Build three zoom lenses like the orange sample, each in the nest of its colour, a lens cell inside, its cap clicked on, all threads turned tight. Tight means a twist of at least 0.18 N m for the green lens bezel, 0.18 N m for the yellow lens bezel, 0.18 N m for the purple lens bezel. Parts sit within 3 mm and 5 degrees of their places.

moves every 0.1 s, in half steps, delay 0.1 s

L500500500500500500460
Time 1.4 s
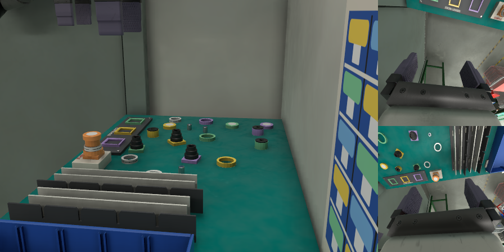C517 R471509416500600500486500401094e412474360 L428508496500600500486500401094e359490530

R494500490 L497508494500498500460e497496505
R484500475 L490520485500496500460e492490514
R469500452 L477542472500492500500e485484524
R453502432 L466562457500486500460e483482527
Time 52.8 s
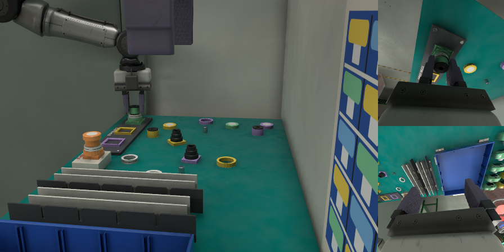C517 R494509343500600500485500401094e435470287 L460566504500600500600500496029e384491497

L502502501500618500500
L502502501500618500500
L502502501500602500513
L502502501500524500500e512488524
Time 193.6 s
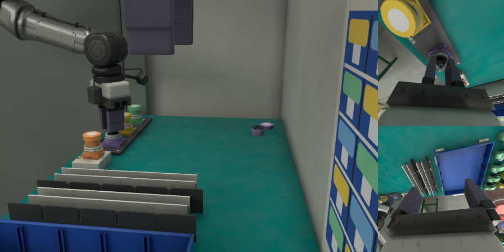C517 R494509343500600500485500401094e435470287 L454566460500600500564500423022e382492488

L516472504500502500520
L547474513500504500500
L580488519500506500500
L602498526500508500500
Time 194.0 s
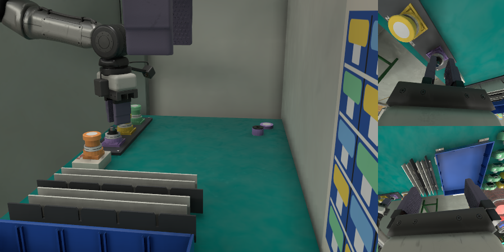C517 R494509343500600500485500401094e435470287 L460561462500600500562500422026e384493489

L606504526500508500500
L606506526500508500500
L606508526500510500500
L606508526500510500500
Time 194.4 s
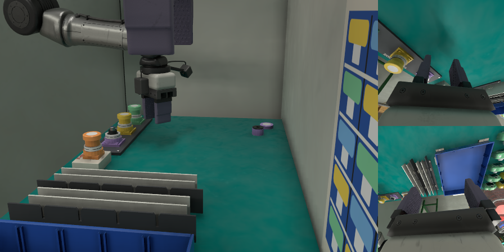C517 R494509343500600500485500401094e435470287 L482562467500600500557500418042e403499491

L606508526500510500500
L606506526500510500500
L608506527500510500500
L608506527501510498500
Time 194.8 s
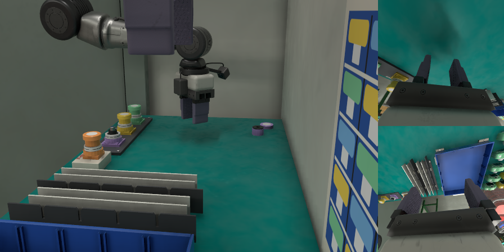C517 R494509343500600500485500401094e435470287 L504564472499600500551500414042e424502492

L606506526501510498500
L604506525500508500500
L604508525500508500500
L596508523500508500500
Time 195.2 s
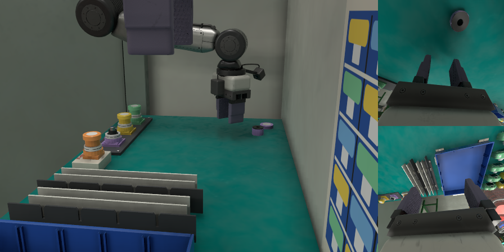C517 R494509343500600500485500401094e435470287 L526566478499600500546500411042e446500492

L580512519501506498500
L553516514501504498500
L530518507
L512512504
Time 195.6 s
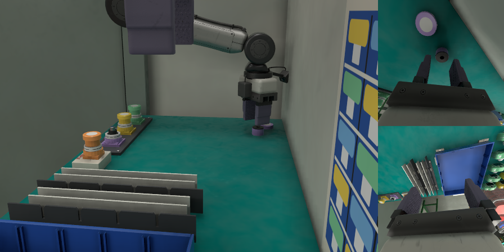C517 R494509343500600500485500401094e435470287 L541568482500600500542500409042e464494489

hold
L500500500
hold
L500502500
L500512500
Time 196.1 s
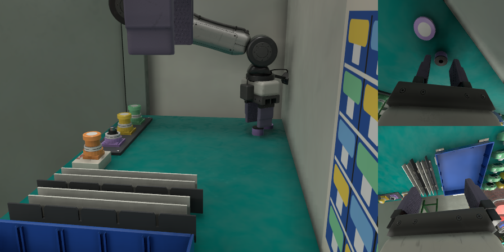C517 R494509343500600500485500401094e435470287 L542570482500600500542500409042e466494488

L500524500
L498526499
L498520499500500500479
L500512500
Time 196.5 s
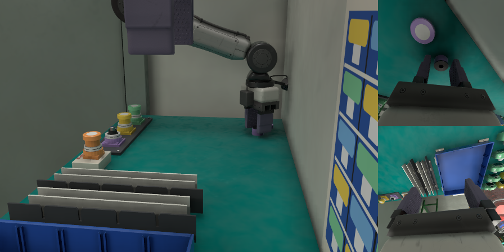C517 R494509343500600500485500401094e435470287 L542574482500600500542500409042e468493487

hold
hold
hold
hold
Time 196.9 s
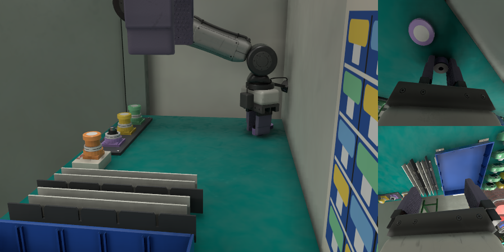C517 R494509343500600500485500401094e435470287 L542575482500600500542500409028e469493486

L500502500500500500492
hold
L500500500
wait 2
L492486498500498500500
L478474495500494500500
L447472488500488500500
